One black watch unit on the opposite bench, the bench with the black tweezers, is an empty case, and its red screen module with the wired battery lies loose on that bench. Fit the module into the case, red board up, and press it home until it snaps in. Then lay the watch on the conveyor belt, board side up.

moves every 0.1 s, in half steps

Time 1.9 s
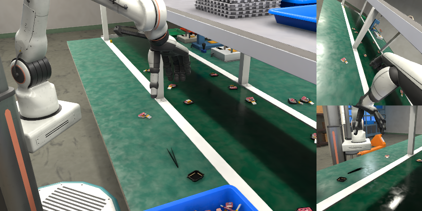C526 R502599499500600501541500591136t521485675i530648677m506649678r482650673l460647646e406511515

R498498501
Ri499500500m500498500
Ri497500500m500473498r500485502l500497502
Ri494500500m501437479r501441491l502469509
Ri493500499m502422446r502416458l509424494
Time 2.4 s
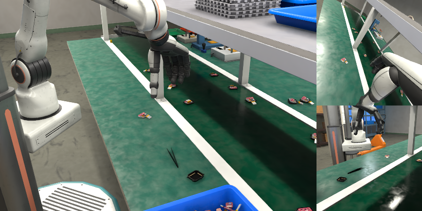C526 R502599499499600501541500591119t521485675i525648677m506601667r483609671l461627654e406511515

Rm503444439r503429424l511413454
Rm502477456r501467433l506445432
Rr501494465l502484452
Rm500498491l499503479
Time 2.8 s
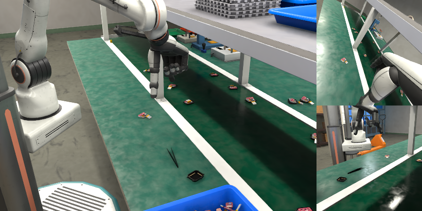C526 R502599499499600501541500591097t521484675i522643678m509562611r485557596l469554591e406511515

Rm500500494r501500498l501502495
R498504501m500500495l501501496
R498514501l501500498e500514500
R497528503l500500498e498532501
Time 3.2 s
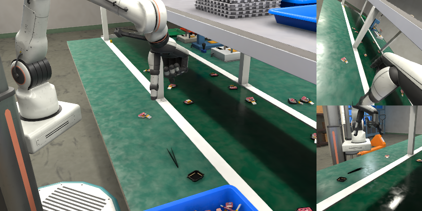C526 R502601499499600501541500591097t521484675i522643678m509562605r486557594l470555586e406512515

R497540503e498542501
R498548501e502542499
R498548501e502540499
R498542501l501500500e500540500
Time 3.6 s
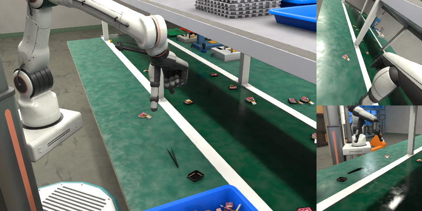C526 R502612499499600501541500591097t521484675i522643678m509562605r486557594l469556585e406521515

R500538503e498540501
R500536503e498540501
R498538501e500542500
R498540501e500542500
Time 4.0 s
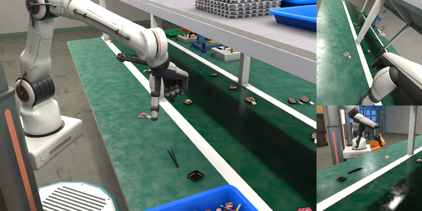C526 R502621499499600501541500591097t521484675i522643678m509562605r486557594l470556585e406530515

R498542501e500542500
R498540501e500540500
R498534501e498538501
R498524501e497538503
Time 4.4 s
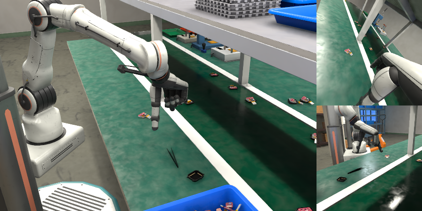C526 R502629499499600501541500591097t521484675i522643678m509562605r486557594l470556585e406539515

R498510501e497524503
hold
hold
hold
hold
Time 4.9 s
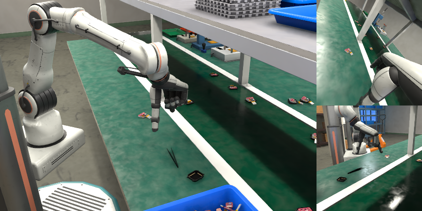C526 R502630499499600501541500591097t521484675i522643678m509562605r486557594l470556585e406542515

R493504514t500501501i499500500
R485508528500502500500t500507501i499495500
R473512549500506500500t500511501i500490500
R465514565500508497500t500514501i500489500
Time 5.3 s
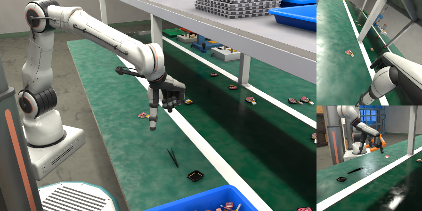C526 R499632505499600501543500590089t521489676i521637678m509562605r486557594l470556585e402540519

R462518573500508497500i500490500
R459520576502508499500i500489500
R459520576502508499500t500503498i500489500
R460520577502508499500t500508500i500490500
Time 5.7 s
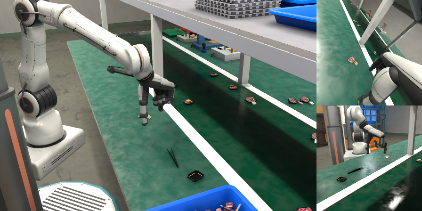C526 R490636521500600501549499587070t522501677i521623678m509562605r486557594l470556585e390536527

R460520577503508497500t500512500i500489498
R459520576503506497500t500512500i500489492
R460518574502506499500t500510500i501488484
R462518570503508500500t500509499i502490481
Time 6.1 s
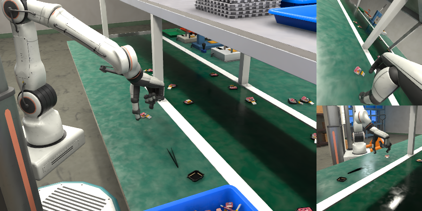C526 R482641537501600501554498584049t522514677i522607670m509562605r486557594l470556585e377535532

R471514555t500510493i501497491
R481508534503502497500t500511485i501498494
R493502516502502499500t500509483
Rt500505489
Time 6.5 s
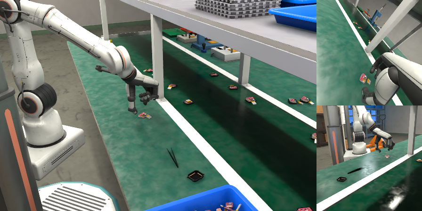C526 R477643546502600502557497582032t522528663i523601657m509562605r486557594l470556585e371535534

R500500500t501504493
Rt500502501i500498499m500500499r500501499l500500499
R498502501t501500498i499500500m501500500
R502510506t500500501i500499500m501500500
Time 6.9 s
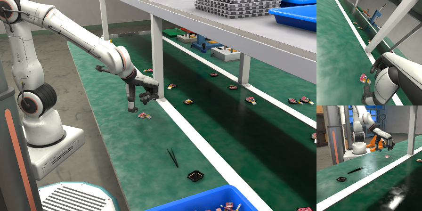C526 R477644546502600502557497582028t523531659i523600656m509562605r486557594l470556584e371535534

R506522513502500499500t501500496i500501500m500500501
R508540519t500501497i500501500l501500501
R508550522
R504544515
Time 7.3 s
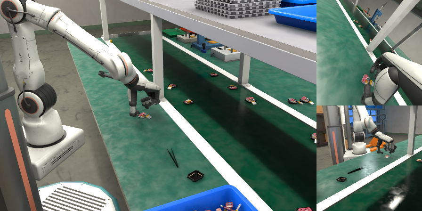C526 R479651549502600503557497582028t523532655i523601656m509562606r486557594l470556585e377535532

R501528504
R500518500502500499500
R500514500
hold
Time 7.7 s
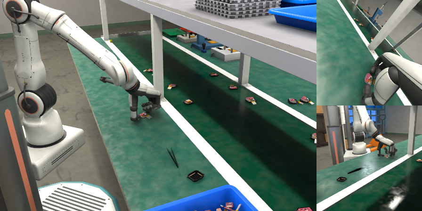C526 R479656550502600503557496582028t523532654i523601656m509562606r486557594l470556585e380535532

hold
R498502501
Rt500499501
Rt501507501i501495500
hold
Ri500495500
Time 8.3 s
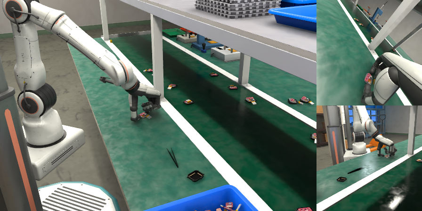C526 R479656550502600503557496582023t524536655i524597656m509562606r486557594l470556585e379535532

R500502503i500495500
Ri500495500
Ri501495500
Rt501503500i501495500
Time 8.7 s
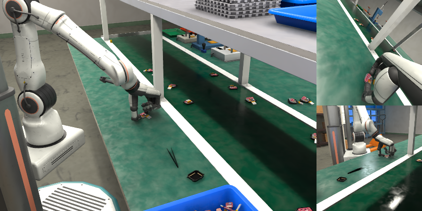C526 R479656550502600503557496582018t524538655i524593657m509562606r486557594l470556585e379535532

Rt500499500i500499500
Rt500501499i500498499m500500498r500500499l500500499
Rt500503498i500497498m500499495r500500496l500500496
Rl501500496
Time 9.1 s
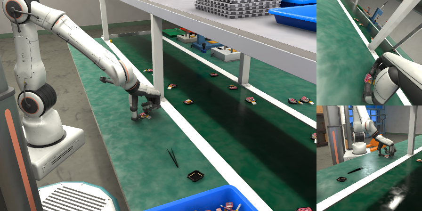C526 R479656550502600503557496582018t524537654i524591656m509561602r486557591l470556582e380535532

Rt501505500i501496499m500500495r500500496l501501496
Rt501505500m500500495r500500496l501501496
Rr500500496
Rm500500496r500501496l500501497
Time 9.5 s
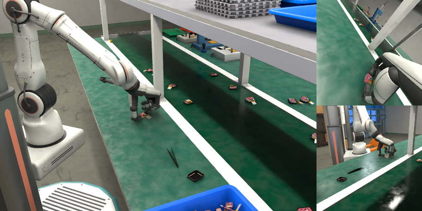C526 R479656550502600503557496582017t524538655i525591657m509561597r486557586l470557578e380535532

R498498501m500500496r500501496l500501497
R498490501
R500478500m500501497r499501497l500501498
R502464499
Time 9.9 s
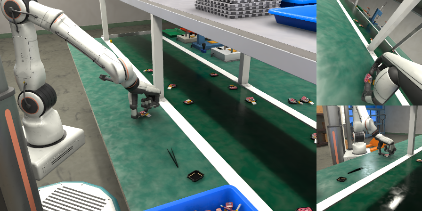C526 R479653550502600504557496582017t524538655i525592657m509562592r486558583l469558575e378535532

R499458493498506501500
R499460483498516501500m500501499r500502499
R498470473498524501500
R498486466497530503500
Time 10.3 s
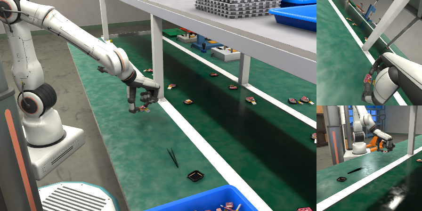C526 R479645545502600502567497574018t524538655i525592657m509563591r486560582l469559574e370535534

R498496460495532504500
R498498457495536504500
R498498457495536504500
R497498456497538505500
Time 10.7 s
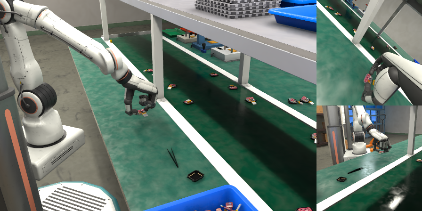C526 R479645536498600500585501553018t524538655i525592657m509563591r486560582l469559574e364535535

R497498456497538505500
R499500454495538504500
R500500456495536504500
R500498456497536505500
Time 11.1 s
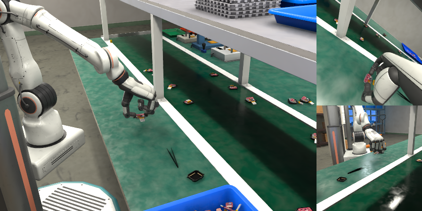C526 R478645526494600500596505526018t524538655i525592657m509563591r486560582l469559574e361536537

R499498454497536505500
R497498456497536505500
R499498454497538505500
R500498456497538505500
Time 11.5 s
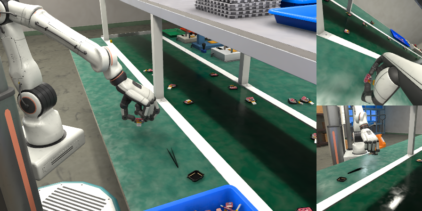C526 R477645516490600502600510498018t524538655i525592657m509563591r486560582l469559574e360536537

R499498454497536505500
R499498454498536504500
R500498453499538506500
R500498453499538506500
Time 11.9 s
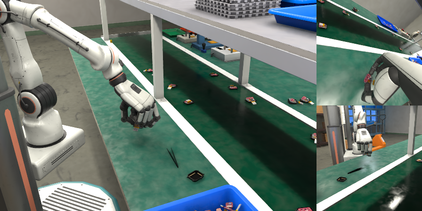C526 R477644506488599506594513470018t524538655i525592657m509563591r486560582l469559574e362536537

R501498455498536504500
R503500456498536504500
R506500456498538504500
R510498458498538504500
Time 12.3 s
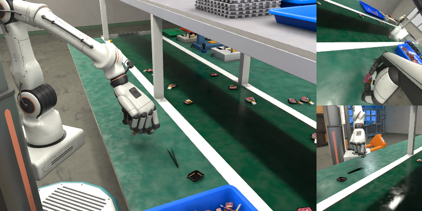C526 R478644497488599511582516445018t524538655i525592657m509563591r486560582l469559574e366535536

R511500460498538504500
R514498460498536501500
R517498460497536500500
R519498463496538501500
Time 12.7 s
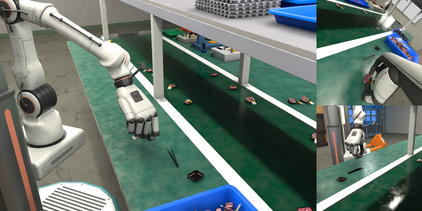C526 R482644488491599514563516424018t524538655i525592657m509563591r486560582l469559574e372535534

R523498465496538501500
R526500466494538499500
R527500467494536499500
R531498469494536499500
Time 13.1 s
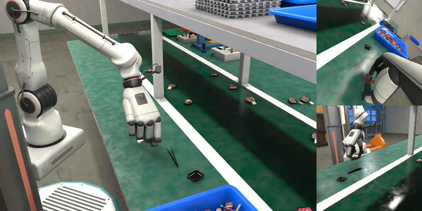C526 R488644480495599513539514409018t524538655i525592657m509563591r486560582l469559574e382535531

R531498469494536499500
R531498469494538499500
R533498470494538499500
R533498470494536499500
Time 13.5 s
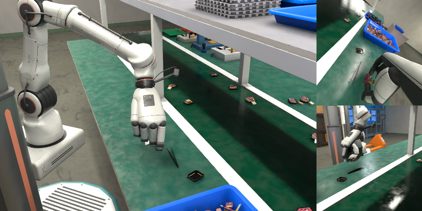C526 R495643473499599511511511401018t524538655i525592657m509563591r486560582l469559574e394537527

R531500472494536499500
R533498470493538501500
R533498470493538501500
R533498470494536502500
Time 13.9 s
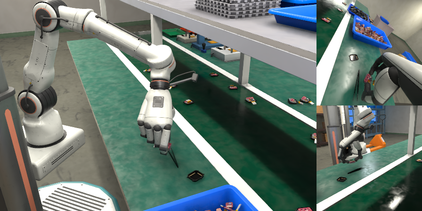C526 R503643466501600506482506402018t524538655i525592657m509563591r486560582l469559574e407541523

R533498470496536501500
R533498470496536501500
R531498469494536502500
R533500470494536502500
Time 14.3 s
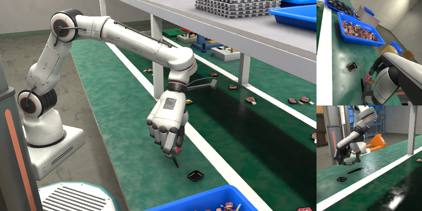C526 R510643459501600502455502411018t524538655i525592657m509563591r486560582l469559574e422549519

R533500470497536503500
R533498470497536503500
R531498469495534504500
R531498472495534504500
